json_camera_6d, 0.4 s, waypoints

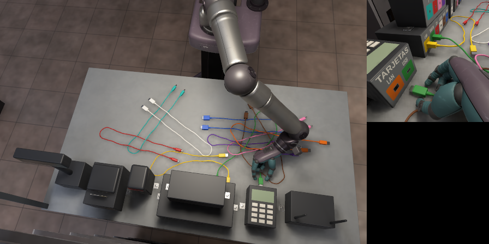R 313 223 1123, -4 93 37, -100 -5 4, 16, tips 17 25 124, 15 69 126, 6 44 74, -10 40 66, -21 39 59. Base. Camera 1950, -7 -40 -91
{"arm": {"position": [0.313, 0.223, 1.123], "rotation": [-0.059, 0.364, -0.929, -0.998, -0.055, 0.042], "gripper": 0.016, "thumb": [0.017, 0.025, 0.124], "index": [0.015, 0.069, 0.126], "middle": [0.006, 0.044, 0.074], "ring": [-0.010, 0.040, 0.066], "little": [-0.021, 0.039, 0.059]}, "base": [0.000, 0.000, 0.000]}

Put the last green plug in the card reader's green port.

{"arm": {"position": [0.312, 0.224, 1.125], "rotation": [-0.050, 0.364, -0.930, -0.998, -0.047, 0.035], "gripper": 0.008, "thumb": [0.015, 0.031, 0.124], "index": [0.016, 0.060, 0.126], "middle": [0.006, 0.044, 0.073], "ring": [-0.010, 0.040, 0.066], "little": [-0.021, 0.039, 0.059]}, "base": [0.000, 0.001, 0.000]}
